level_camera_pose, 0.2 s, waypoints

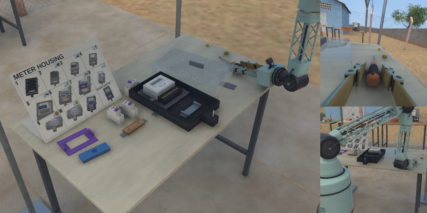R 426 943 1530, -56 26 79, 81 0 58, 55. Camera 966, 0 62 78, 100 0 0
R607736633444526579581500558055

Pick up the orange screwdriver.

R607736633444526579581500558015
